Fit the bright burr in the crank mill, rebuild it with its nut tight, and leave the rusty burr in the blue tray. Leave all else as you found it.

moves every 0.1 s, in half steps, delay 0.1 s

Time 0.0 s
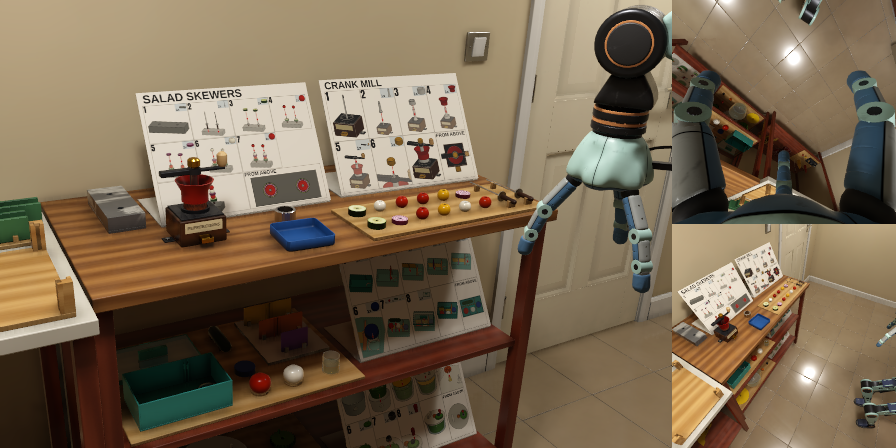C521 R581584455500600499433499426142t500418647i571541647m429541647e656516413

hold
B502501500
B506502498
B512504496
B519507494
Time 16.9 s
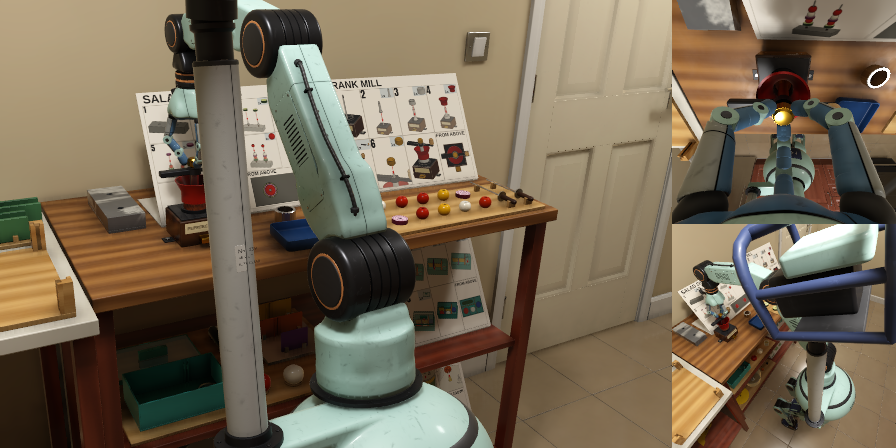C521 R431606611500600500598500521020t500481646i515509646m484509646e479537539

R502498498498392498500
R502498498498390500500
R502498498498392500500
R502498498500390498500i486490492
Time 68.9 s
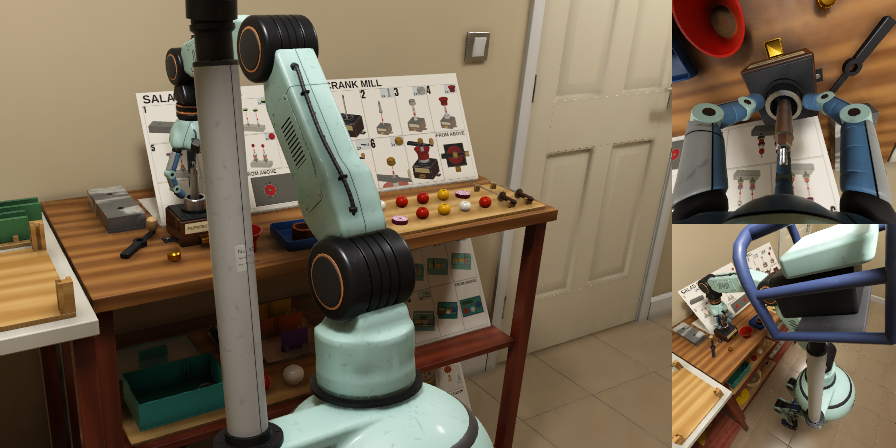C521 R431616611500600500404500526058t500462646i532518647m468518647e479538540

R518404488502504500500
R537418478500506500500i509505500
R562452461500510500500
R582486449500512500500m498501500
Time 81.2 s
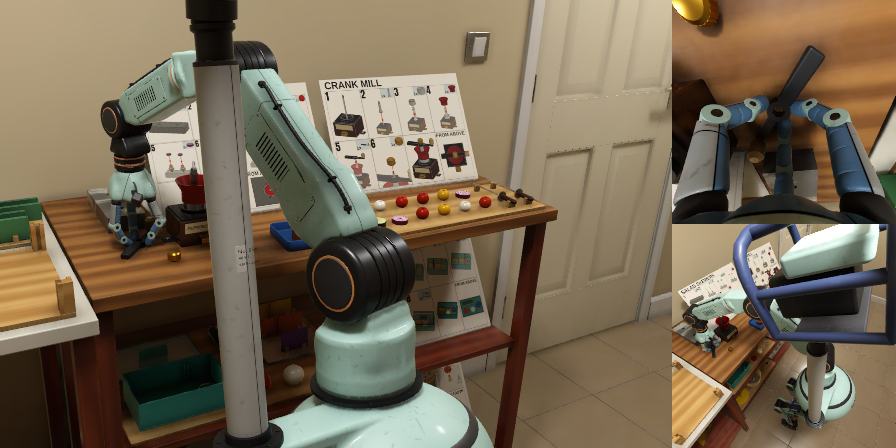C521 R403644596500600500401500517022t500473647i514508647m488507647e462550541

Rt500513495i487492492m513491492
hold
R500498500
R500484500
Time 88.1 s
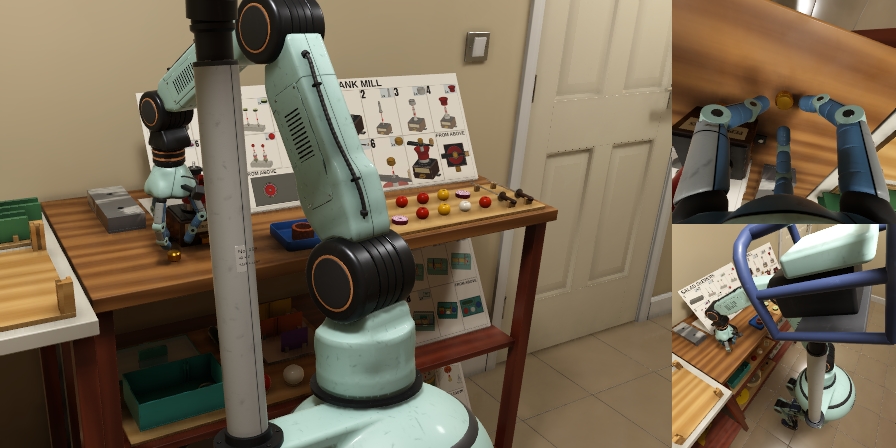C521 R426636579500600500403500475040t500472647i524514647m475514646e480530527

R498530502
R500528500t500506500i495497500m504498500
R502522498t500506500i495497500m505497500
R500516500t500506500i495497500m505497500
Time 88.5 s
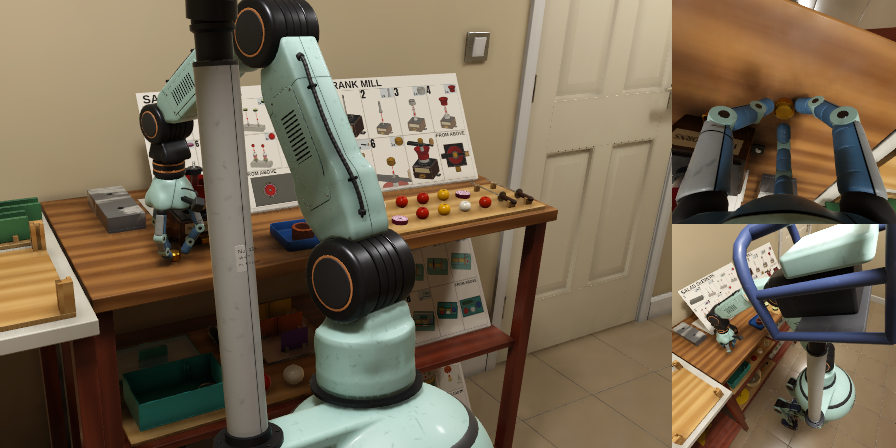C521 R426642579500600500403500475029t500479647i519511647m479512647e478532529

R500510500t500501500i495497500m505498500
Ri499499499
Rt500506497i494496496m506497497
Rt500511496i489493494m510494495
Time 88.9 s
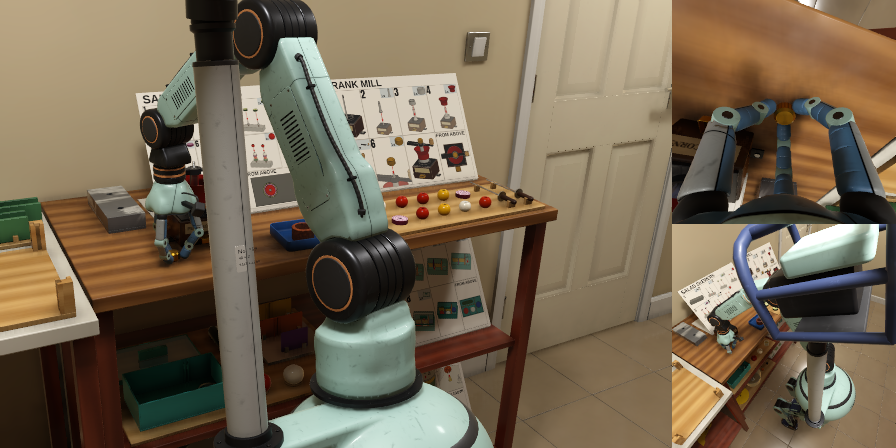C521 R426644579500600500403500475023t500481647i517510647m483510647e477532529

Ri489494495m510494495
hold
Rt500508496
Ri490493495
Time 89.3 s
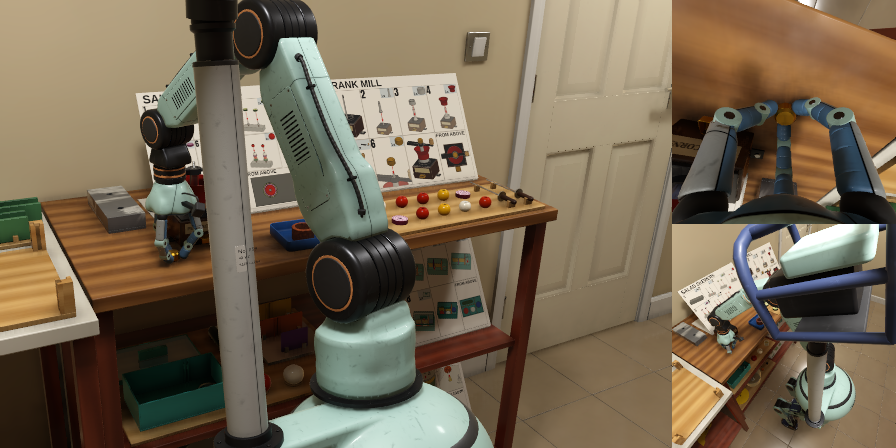C521 R426644579500600500403500475021t500483647i516510647m483510647e477532529

R498498500
R500484500
R500464500
R500442500
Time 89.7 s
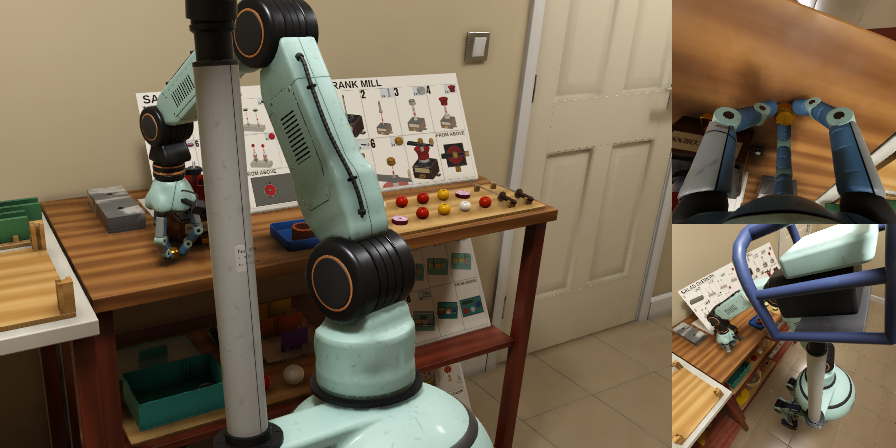C521 R426640579500600500403500475021t500483646i516510647m483510647e478531528

R500422500500496500500
R500410500500478500500t500510496i488492494m512493494
R500404500500456500500t500511495i486491493m513492493
R500402502500442498500m514491492
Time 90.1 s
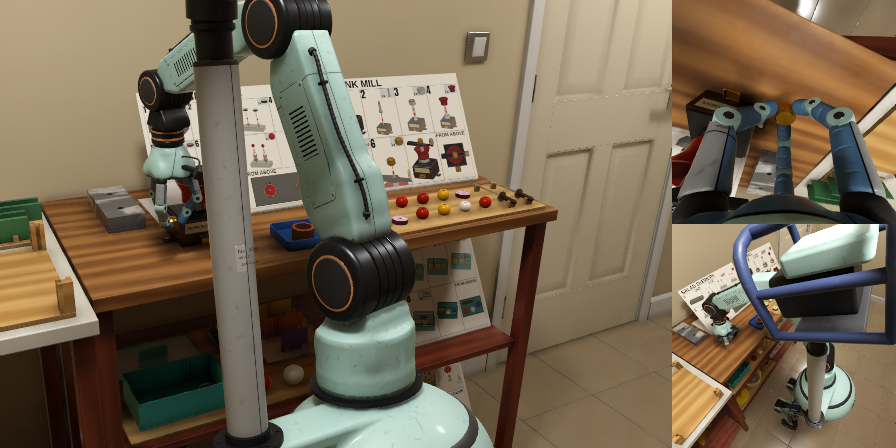C521 R426624579500600500407500464021t500483647i516510647m483510647e482527524

R501398504500434498500
R502402518498424498500
R505410538498416498500m513492493
R513436567500414498500
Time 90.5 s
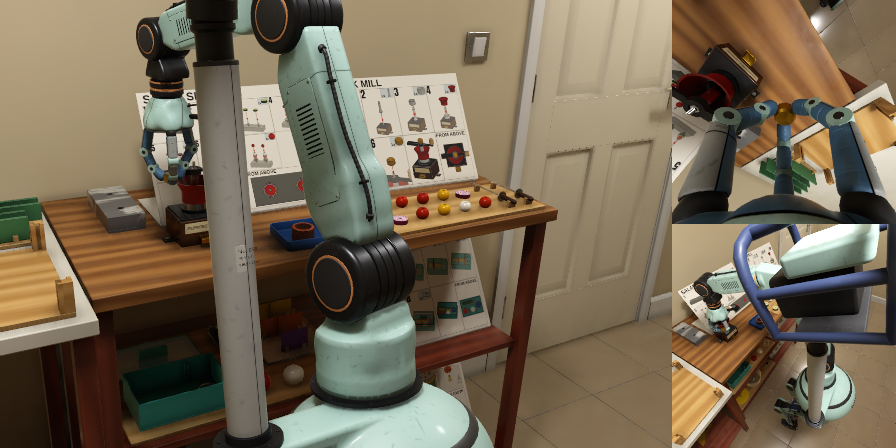C521 R426599583500600500446500416020t500483647i516509647m483509646e486525521

R517462586500418500500
R518482600500422500500
R518500600500430498500
R514516583500438498500
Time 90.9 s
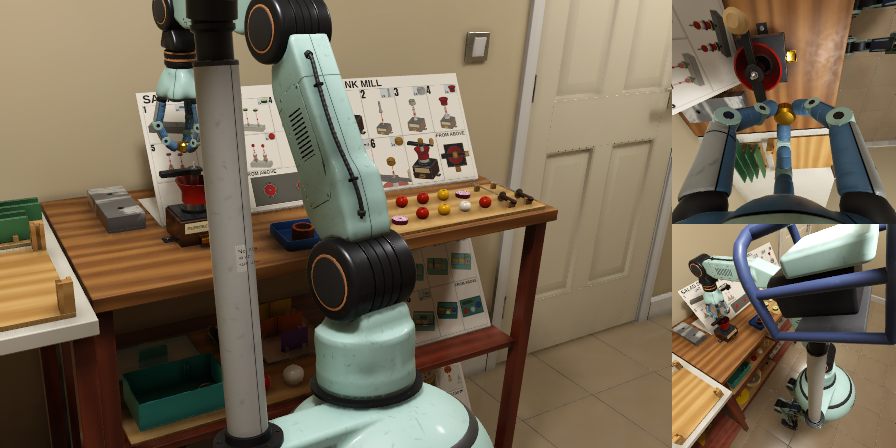C521 R430594603500600499501499400020t500483647i516509647m483509646e481533534

R512526559502444500500
R508528529502460500500
R502526508502478500500
R500516500502488500500
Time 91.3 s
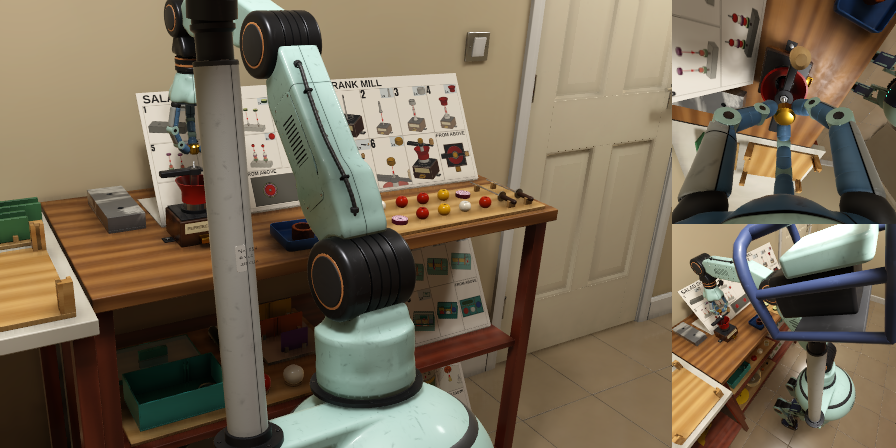C521 R431600611500600500531500405020t500483647i516509647m483509646e479537539

hold
hold
R500506500500498502500
R498514500500496500500
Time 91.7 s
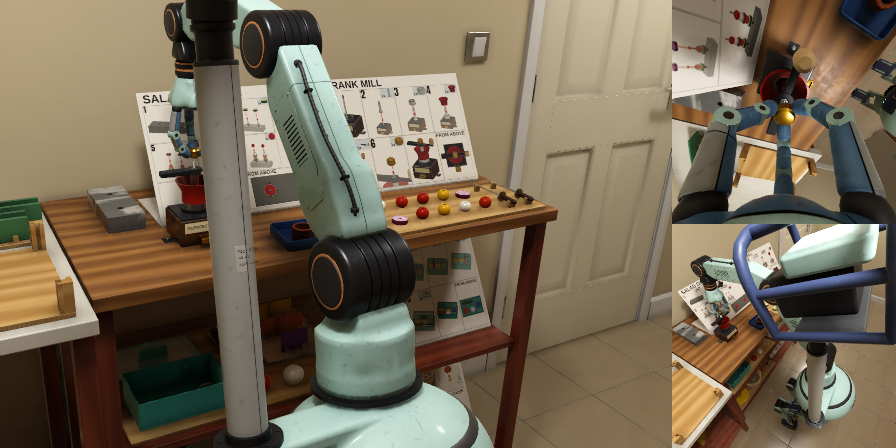C521 R431601611500600500534500406020t500483647i516509647m483509646e479537539

R500514500500496500500
R500514500
R500512500t500508496i490493495m509494495
R500512500
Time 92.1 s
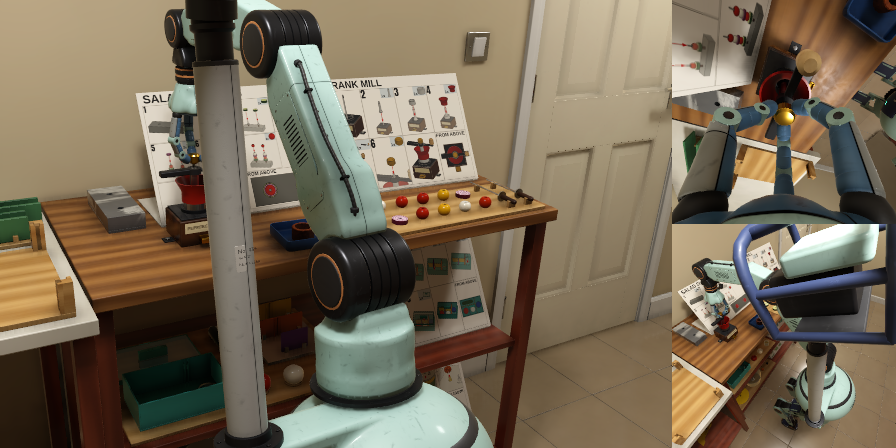C521 R431604611500600500536500407021t500483647i516509647m483509646e479537539

R500508500
Rm511494495
Rt500510496i488492494m512493494
Rt500511495i487492493m513492493
R500502500500508500500t500513495i485491492m515491492
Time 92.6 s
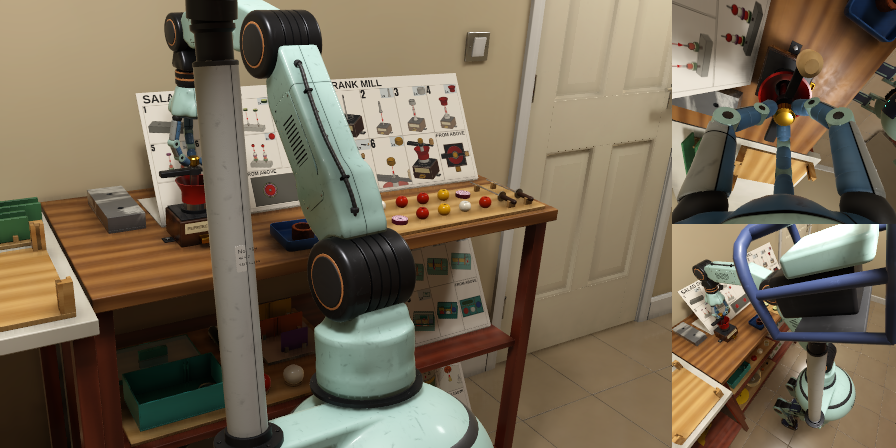C521 R431605611500600500536500407020t500483646i516509646m483509646e479537539

R500502500500546500500t500514494i484490491m516491491
R500502500500588500500
R500502500500606500500m516490491
R500502500500610502500
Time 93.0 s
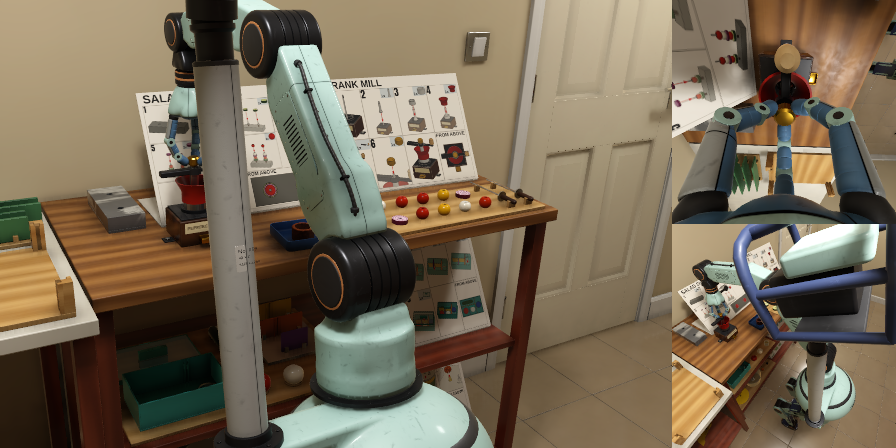C521 R431605611500600500482500402020t500483646i516509646m484510646e479537539

R500502500500610502500
R500502500500610500500m514488492
R500502500500610500500
R500502500500612502500
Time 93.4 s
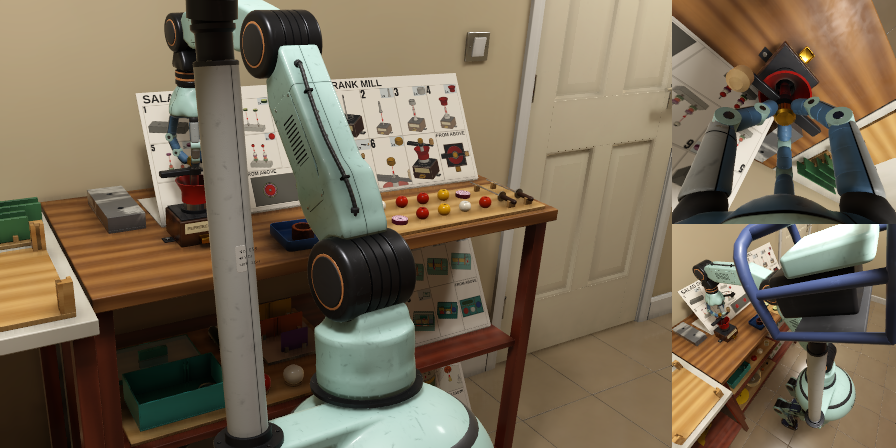C521 R431605611500600500415500448020t500483646i516508646m484510646e479537539

R500502502500610502500
R498502502500608500500
R498502502500610500500
R500502502500610502500i483492491
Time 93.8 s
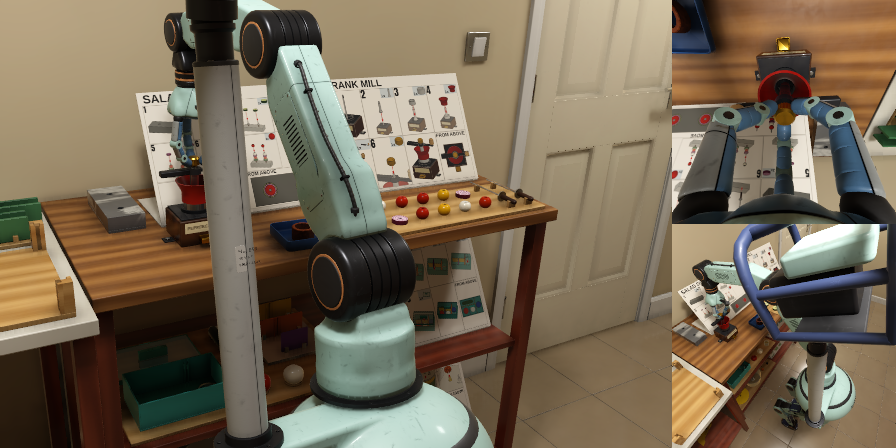C521 R431605611500600500402500518020t500483647i517508646m484509646e479537539

R500502502500608502500
R500502502500610502500
R500502502500610500500
R500502502500608500500
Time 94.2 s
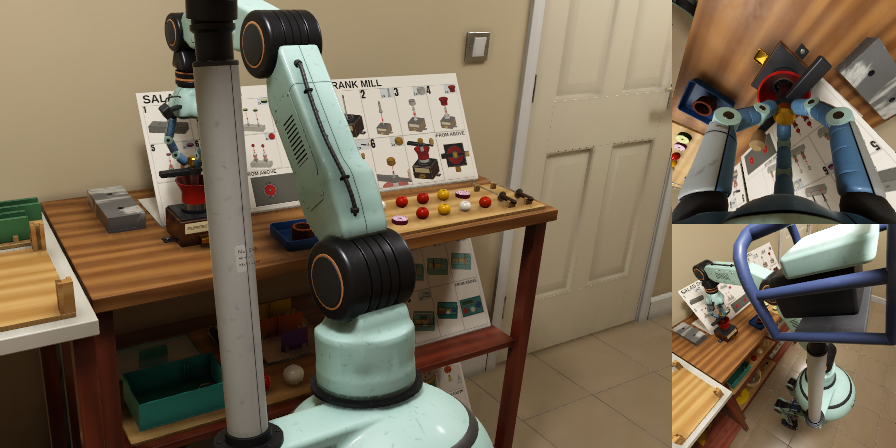C521 R431605611500600499456500590020t500483647i516509646m484509646e479537539

R500502502502610500500
R500502502502610500500
R500502502502610502500
R502502502500610502500
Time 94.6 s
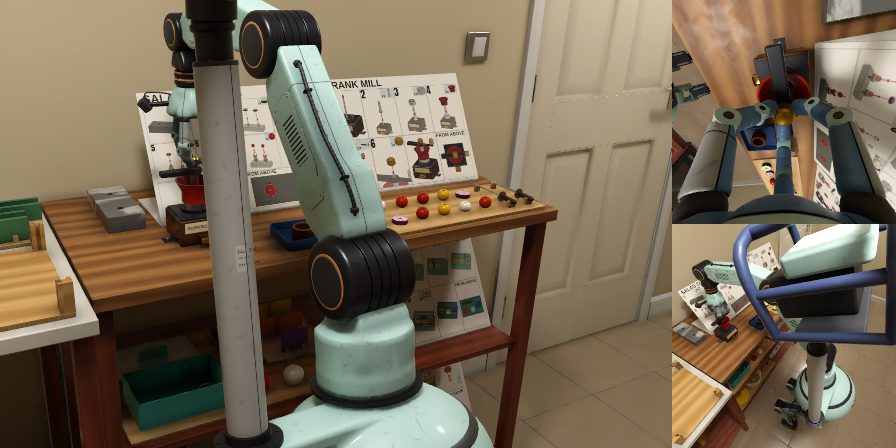C521 R431605611500600500536500593020t500483647i516509646m484509646e479537539

R502502502500610500500
R502502502500610500500
R502502502502608500500
R502502502502610500500
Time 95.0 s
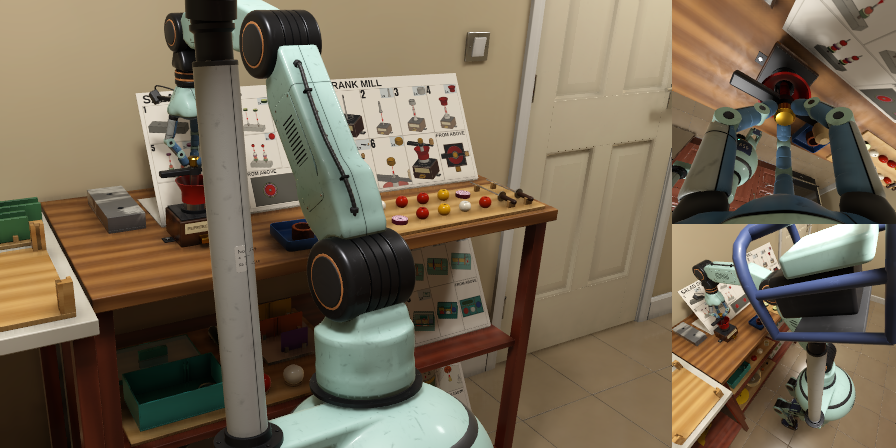C521 R431605611500600500593500536020t500483647i516509646m484509646e479537539

R502502502500610500500
R502502500500610500500
R502502500500612500500
R502502500500602500500t500511495i487494494m510491494
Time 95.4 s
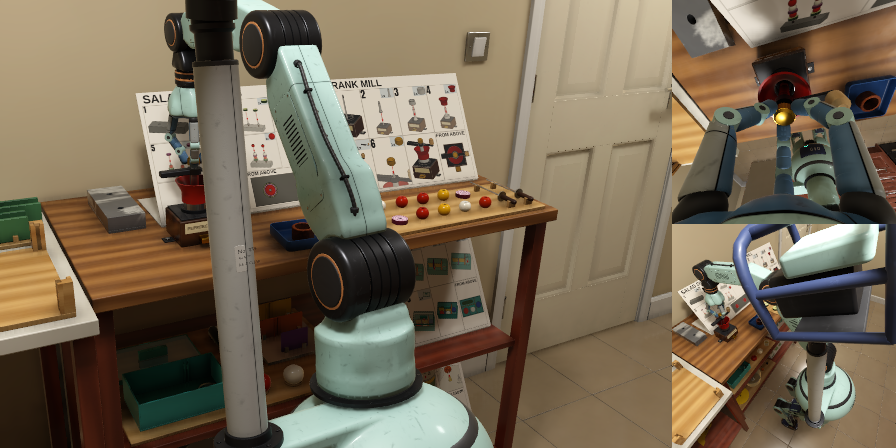C521 R431605611500600500589500454020t500483647i516509646m484509646e479537539

R502502500500564500500t500504498i495498498m504497498
R502502500500514500500t500499500i501500500m499501500
R502502500500456498500t500497500i503501500m498502500
R502502500500412498500t500496500i504502500m496502500
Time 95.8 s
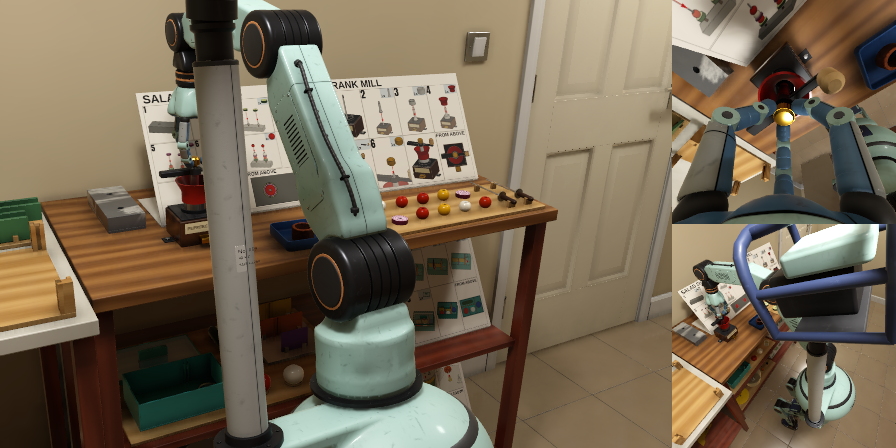C521 R431605611500600500582500443024t500480647i517509646m482510646e479537539

R500500500500394500500m497502500
R500498500500390500500m499501500
R500500500500390500500t500498500i501501500
R500500500500392500500
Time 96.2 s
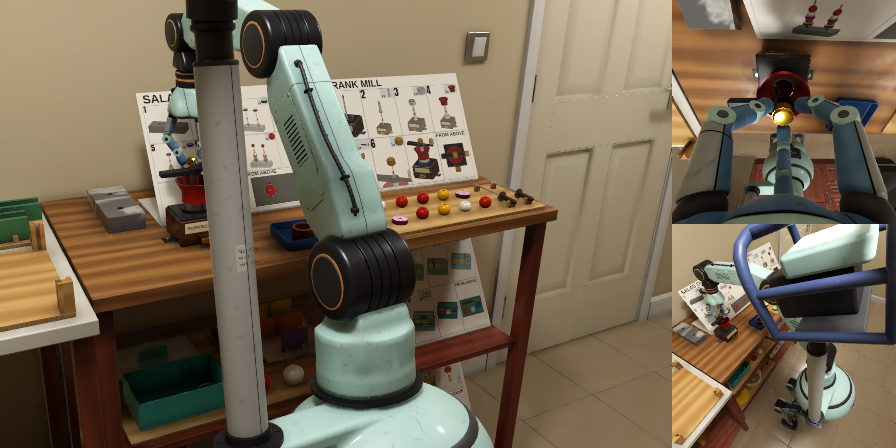C521 R431605611500600500598500521030t500477647i520511646m479511646e479537539

R500500500500392498500
R500500500500392498500
R500500500498392500500
R500500500498390500500
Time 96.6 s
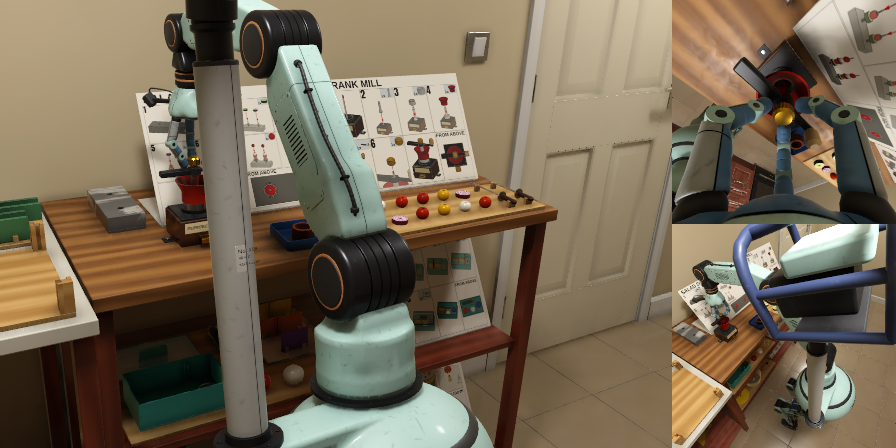C521 R431605611500600500559500580031t500476647i520512646m480511646e479537539

R500500500500390500500
R500500500500390500500
R500498500500392498500
R500500500500390498500
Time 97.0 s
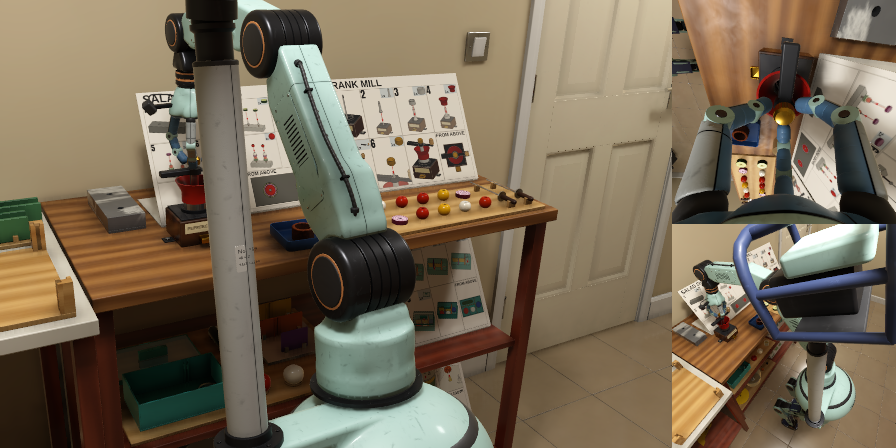C521 R431605611500600500480500598031t500476647i520512646m480511646e480537539

R500500500500392500500
R500500500500390500500
R500500500500390498500
R500500500500392498500
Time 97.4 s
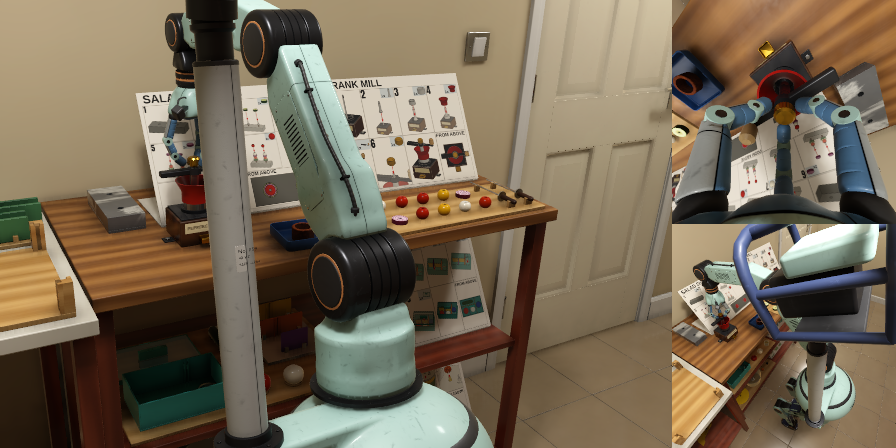C521 R431605611500600500414500551031t500476647i520512646m480511646e480537539

R500500500498392500500
R500500500498390500500
R500500500500390500500
R500500500500390500500
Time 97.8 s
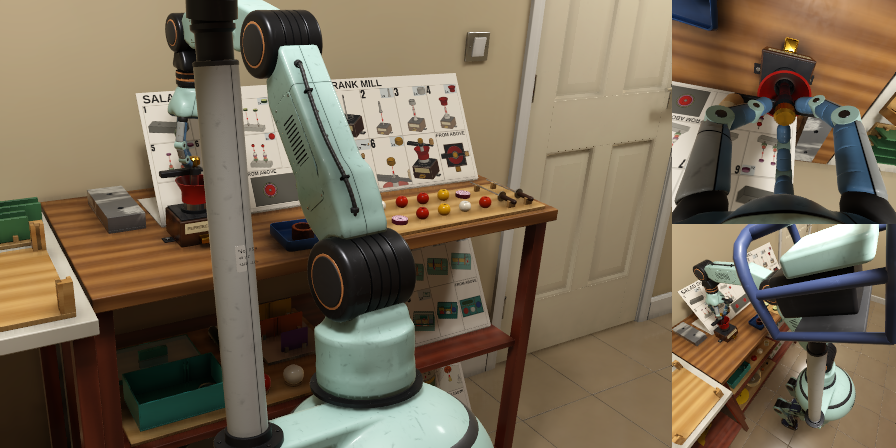C521 R431605611500600500404499471031t500476647i520512646m480511646e479537539

R500498500500390498500
R500500500500392498500
R500500500500390500500
R500500500500392500500
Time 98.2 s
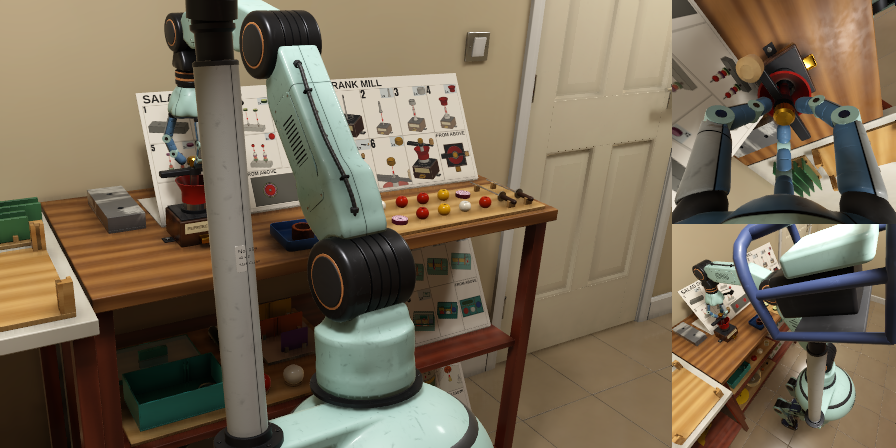C521 R431605611500600499457500410031t500476647i520512646m480511646e479537539

R500498500500390500500
R500500500500398500500t500506499i496498500m504498500
R500500500500436500500
Rt500505500i496498500m504498500
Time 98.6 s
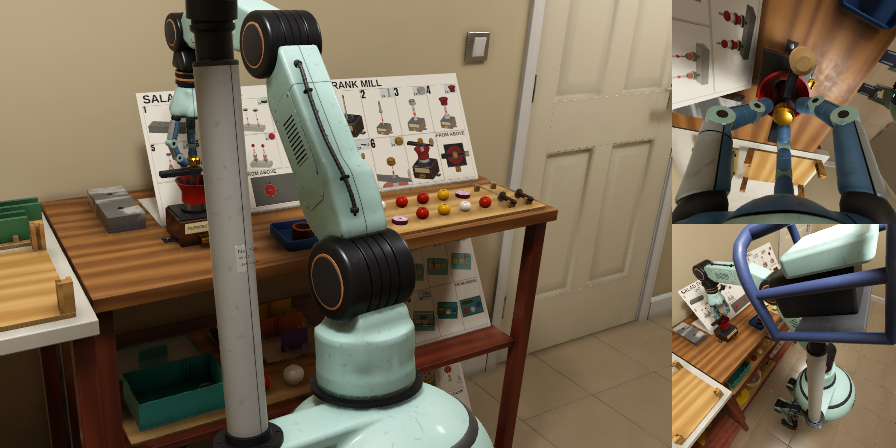C521 R431605611500600500531500405027t500479646i519511647m481511646e479537539

Rt500499500i496498500m500501500
R500500500500500500500i496498500
Rt500503499i497498499m504498499
Rt500508497i493496496m509494496
Ri493496496
Rt500508497i491495495m509494495
R500500500500508500500t500509496i489494494m511493494
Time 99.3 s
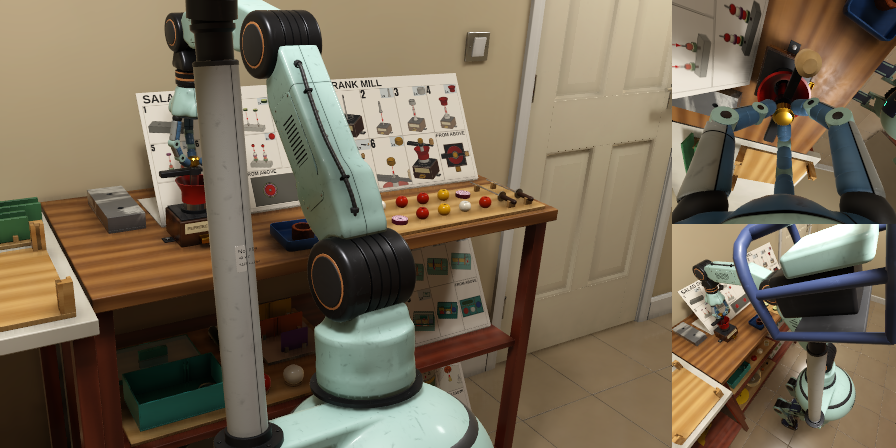C521 R431605611500600500535500406021t500481646i515509646m483510646e479537539

R500500500500546500500m512493494
R500500500500586500500t500509496i488494494
R500500500502604500500t500510496i487493493m512492494
R500500500502608500500t500511495i486493492m514491492
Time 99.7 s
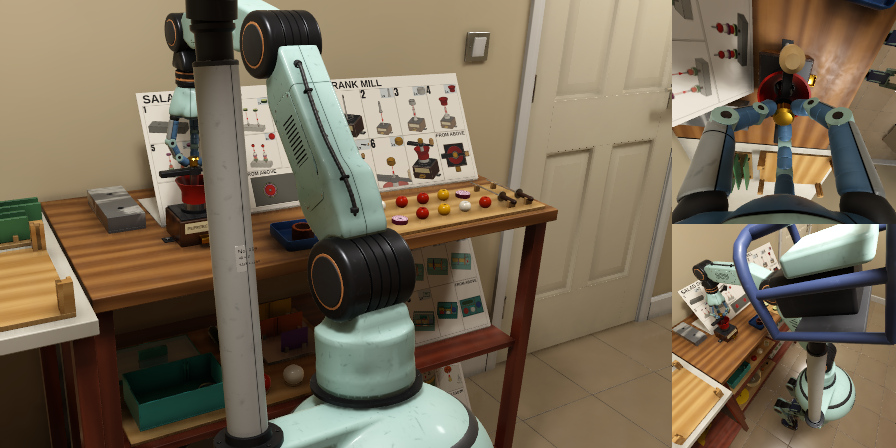C521 R431605611500600500492500400020t500482646i515508646m484511646e479537539

R500500500500610502500t500512494i484492491m515489491
R500500500500610502500
R500498500500610500500t500512495
R500498500500610500500
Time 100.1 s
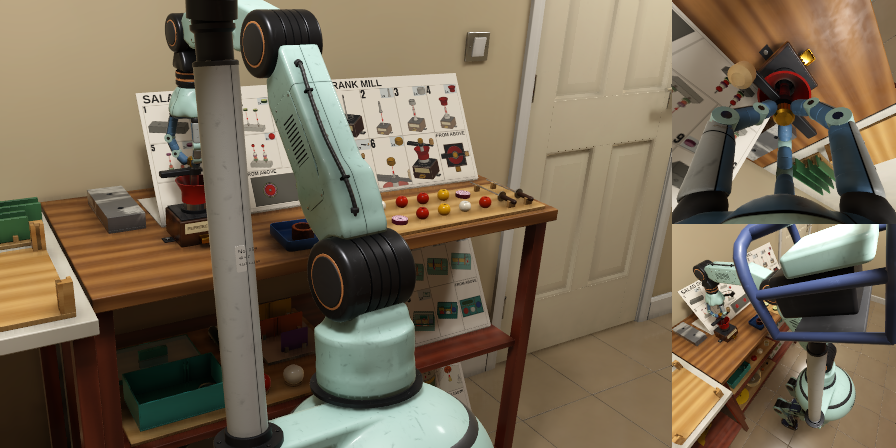C521 R431605611500600500421500439020t500482646i515509646m484511646e479537539

R500500502500612500500
R500500502500608502500
R500498502500608502500
R500500502500608500500
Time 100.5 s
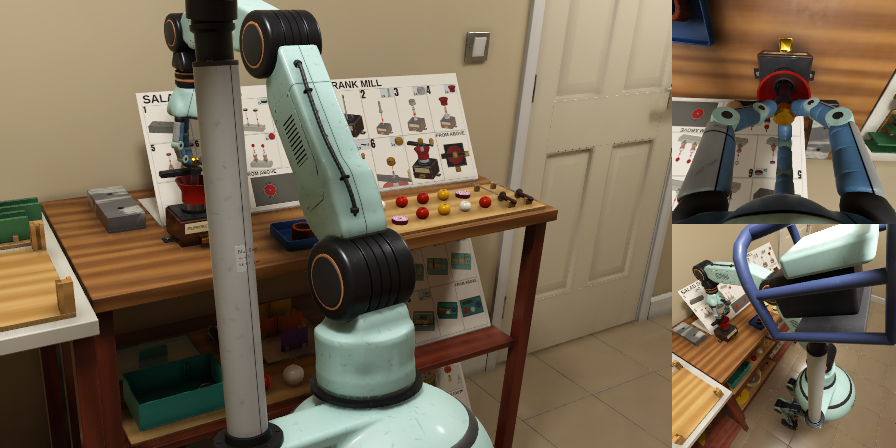C521 R431605611500600500402500518020t500482646i515509646m484510646e479537539

R500500502500608500500
R502498502500608500500
R502500502502610500500
R502500502502610500500
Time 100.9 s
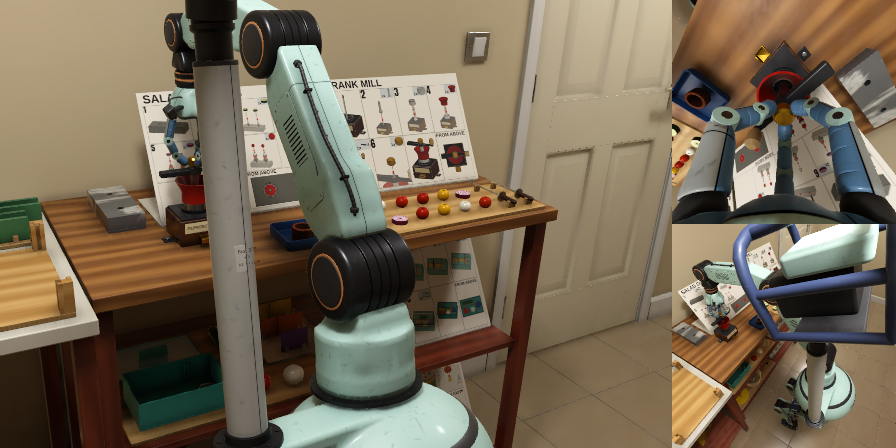C521 R431605611500600499438500579020t500482646i515508646m484510646e479537539

R502498502500610502500
R502500502500612502500
R502500500500610500500
R502500500500608500500
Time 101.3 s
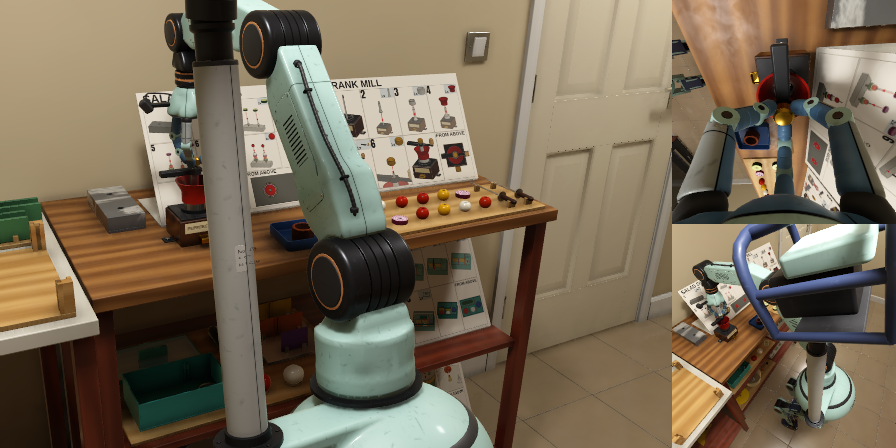C521 R431605611500600500518500598020t500482646i515508646m485510646e479537539

R502500500502610500500
R502498500502612500500t500513494i484494492m514489492
R502500500500608500500
R502500500500610500500
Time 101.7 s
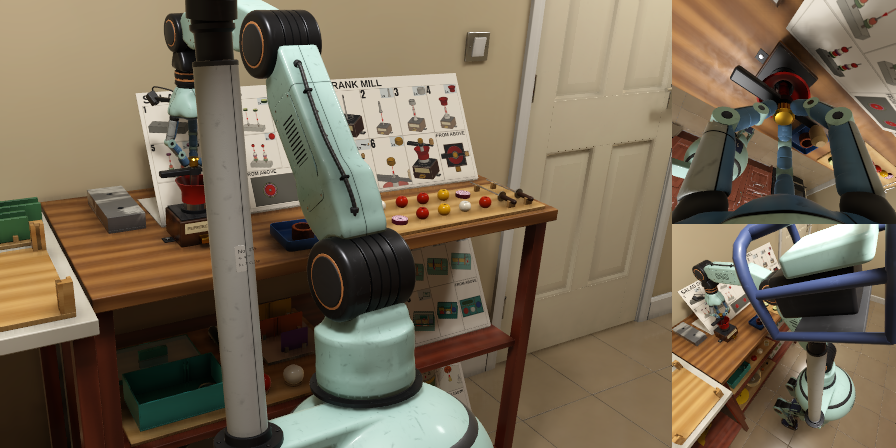C521 R431605611500600500590500544020t500482646i515509646m484510646e479537539

R502500500500610500500
R502500498502610500500
R502500498502608500500
R502500498500600500500t500510495i488495494m512492494
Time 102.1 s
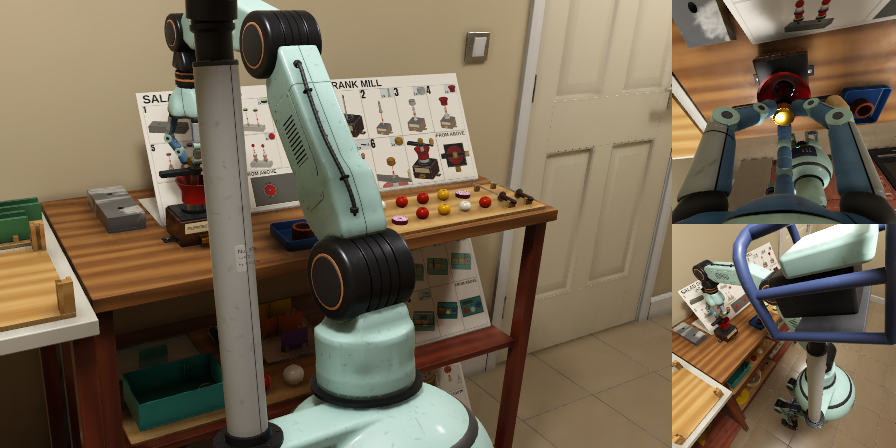C521 R431605611500600500593500464020t500482646i515509646m484510646e479537539

R502498500500564500500t500503498i496498498m504497498
R500500500500514500500t500499500i501501500m499500500
R500500498500458500500t500497500i503502500m497501500
R500500498500412500500t500497500i503502500m497502500
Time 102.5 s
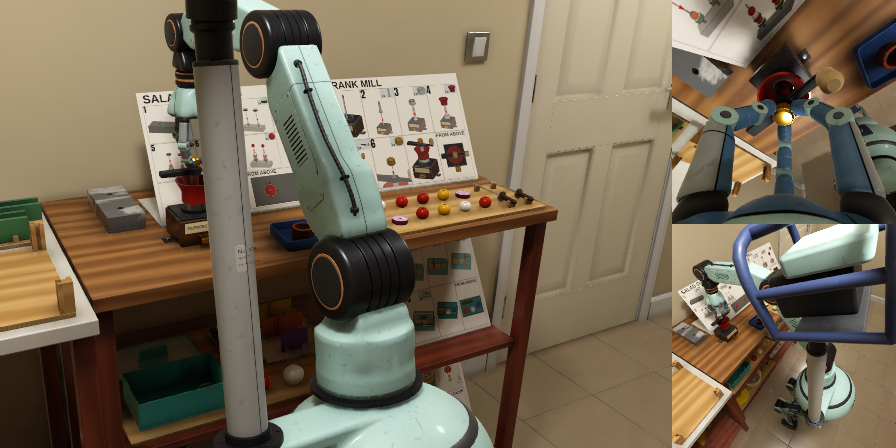C521 R431605611500600500574500433022t500481646i516509646m483511646e479537539

R500500500500394500500t500498500
R500500500500392498500i502501500m499501500
R500500500500390498500t500499500i502501500m499500500
R500500500498388500500t500498500
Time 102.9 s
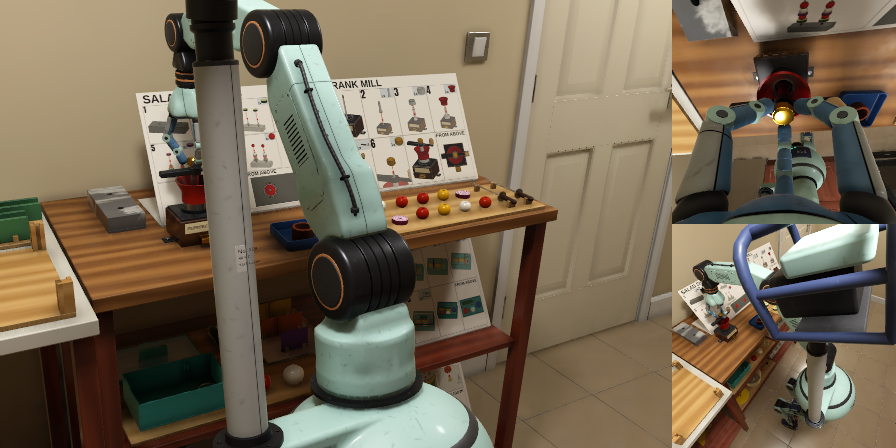C521 R431605611500600500600500499029t500478646i519511646m480512646e479537539

R500500500498392500500
R500500500500390500500
R500500500500390500500
R500500500500390498500
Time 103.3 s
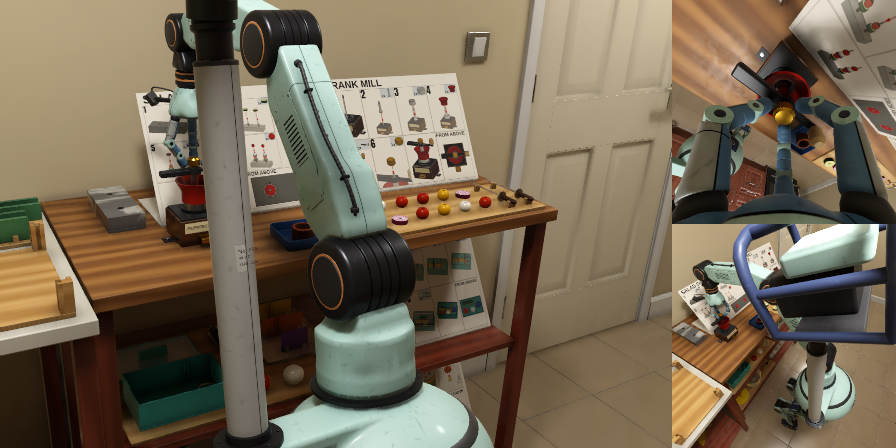C521 R431605611500600500567500574031t500476646i520512646m480512646e479537539

R500500502500390498500
R500500500500392500500
R500500500498392500500
R500500500500392498500
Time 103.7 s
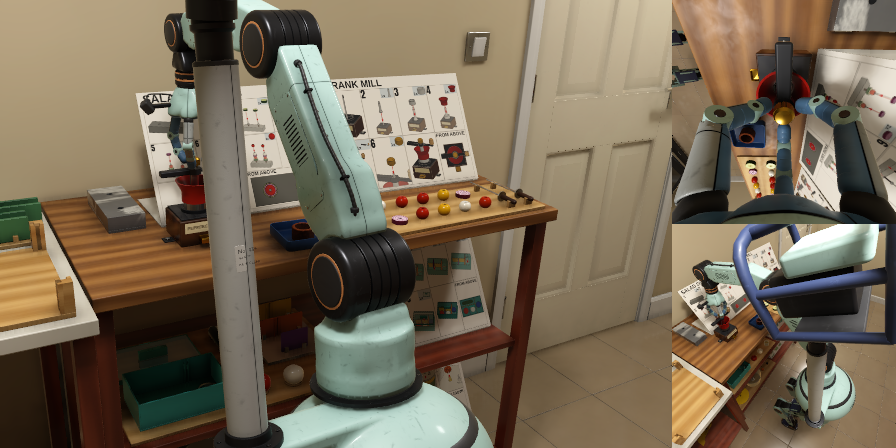C521 R431605611500600500480500598031t500476646i520512646m480512646e479537539

R500500500500392500500
R500500500500392500500
R500500500500390498500
R500500500500392498500
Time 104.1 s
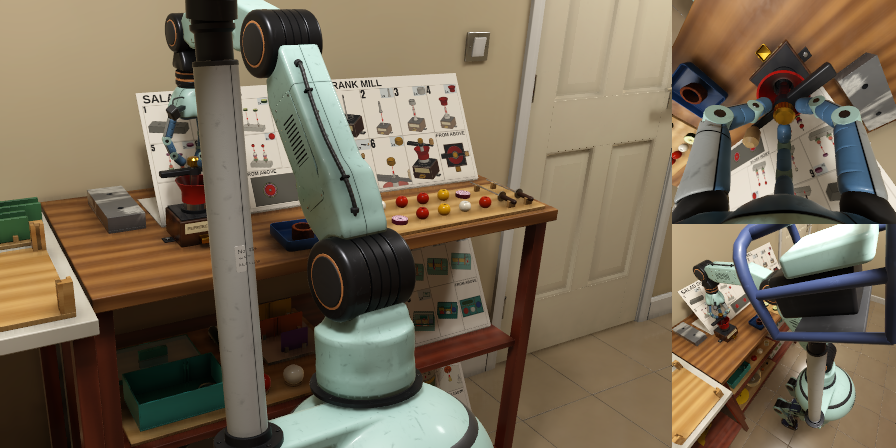C521 R431605611500600500414500551031t500476646i520512646m480512646e479537539

R500500500498392500500
R500500500500390500500
R500500500500390498500
R500500500500390498500
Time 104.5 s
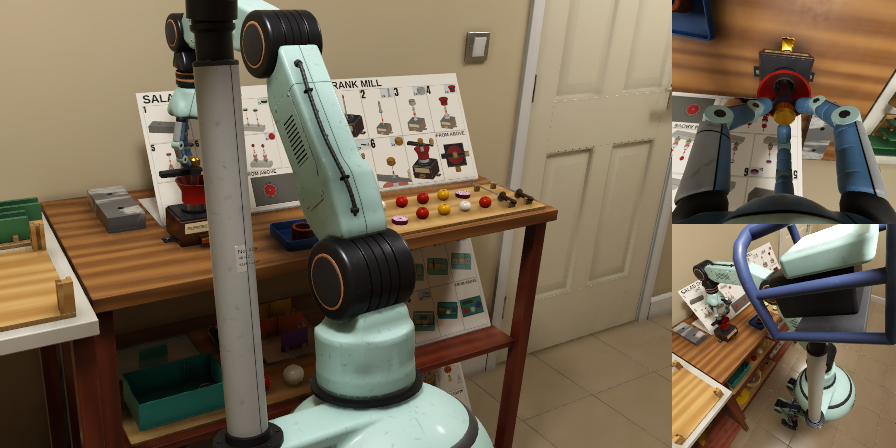C521 R431605611500600500404500471031t500476646i520512646m480512646e479537539

R500500500500390500500
R500500500500390500500
R500500500500390500500
R500500500500392500500
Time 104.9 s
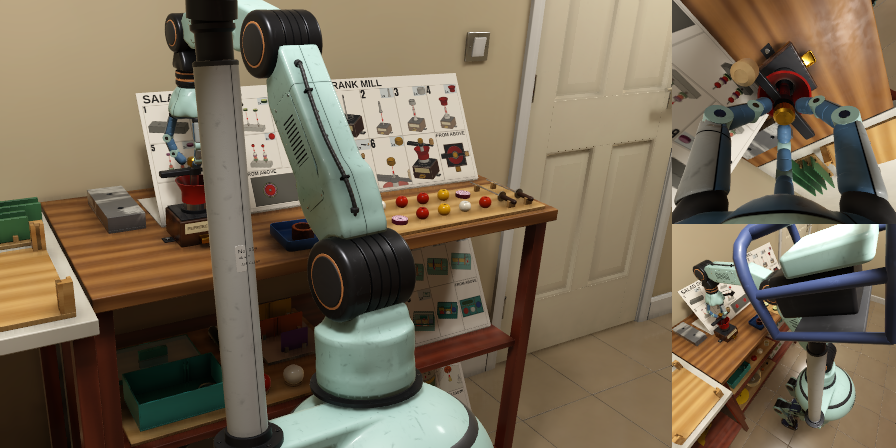C521 R431605611500600500448500414031t500476646i520512646m480512646e479537539

R500500500500390498500
R500500500500400498500t500504500i496498500m504498500
R500500500500438500500
Rt500504500i496498500m504498500
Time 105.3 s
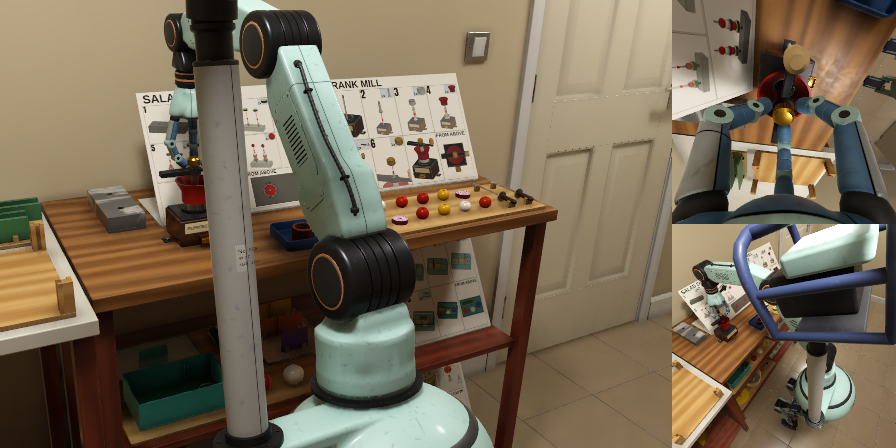C521 R431605611500600500526500403030t500477646i520512646m480512646e479537539

Rt500504500i496498500m504497500
R500500500500500500500t500504500i496497500m499500500
Rt500502499i497498498m504498498
Rt500507497i491495495m510494495
Rt500509496i489493494m513493494
Rt500508496
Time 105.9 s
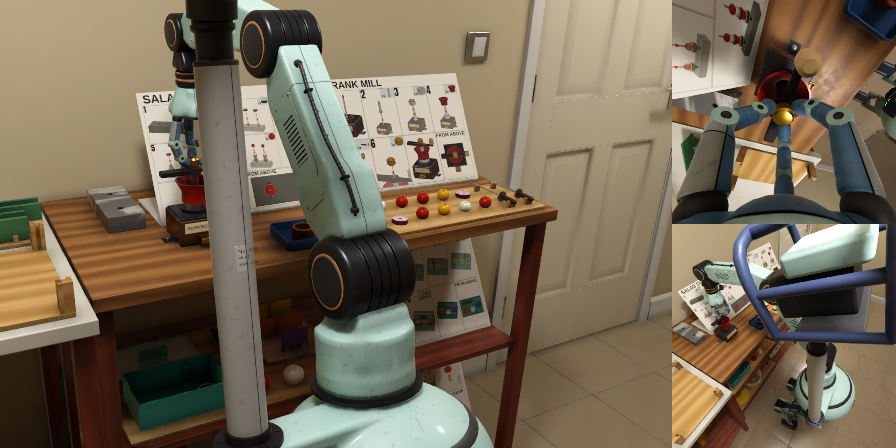C521 R431605611500600500535500406021t500481646i516509646m484510646e479537539

R500500500500508500500
R500500500500546500500
R500498500500588500500i489495495
R500498500500606500500t500509496i488495494m511493494
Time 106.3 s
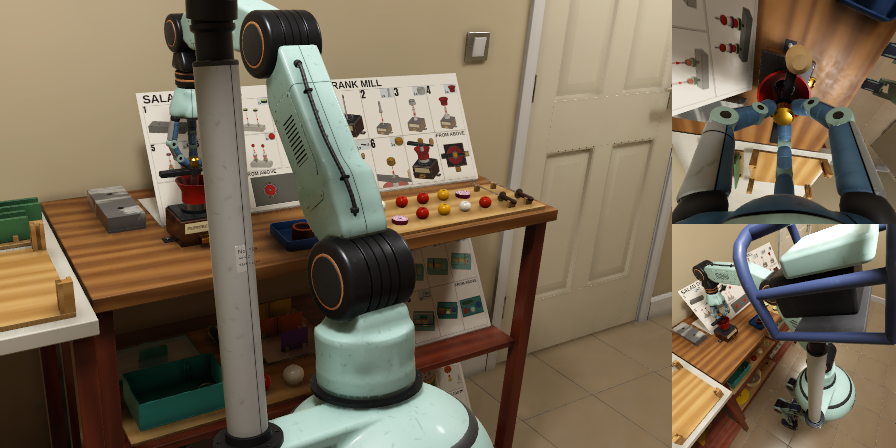C521 R431605611500600500511500401021t500481646i516508646m484510646e479537539

R500500500500608502500t500510496i486494493m513492493
R500500500502608502500t500511495i485493492m514491492
R500498500500608500500i484492491m515490491
R500498500500608500500
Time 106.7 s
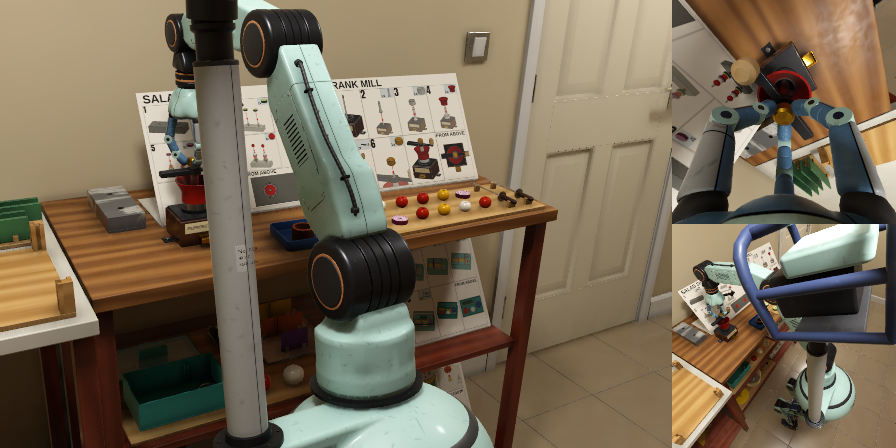C521 R431605611500600500428500431020t500482646i515509646m484510646e479537539

R500500502500612500500t500511495
R502498500500612500500
R502498502500610500500
R502498502500610500500
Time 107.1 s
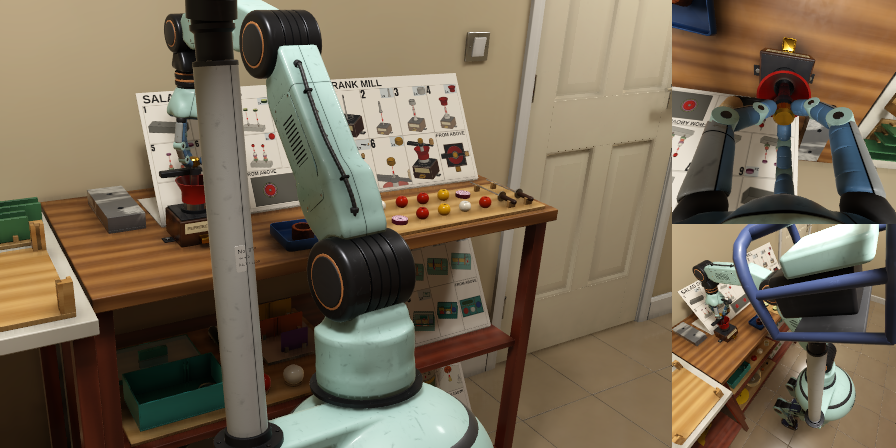C521 R431606611500600500400500508020t500482646i516509646m484509646e479537539

R502498500500610502500
R502500500502610502500
R502498500502610500500
R502498500500610500500
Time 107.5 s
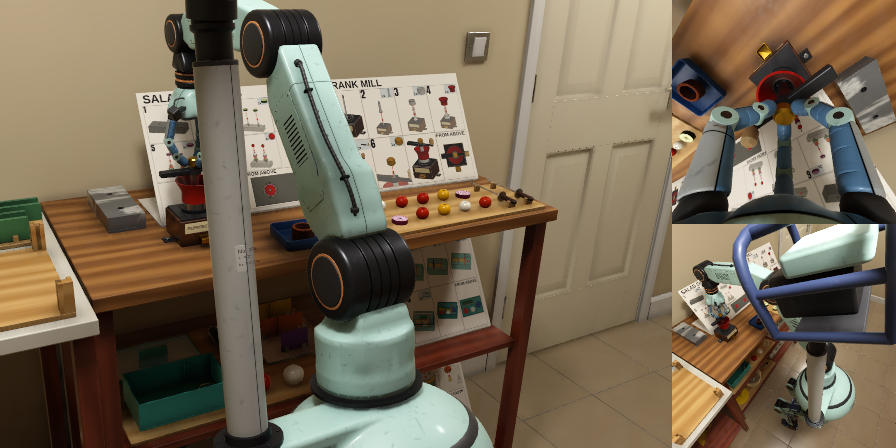C521 R431606611500600500439500579020t500482646i516509646m484510646e479537539

R502500500500608500500
R502498500500610502500
R502498500500610502500
R502498500500608500500i483493492m515490492
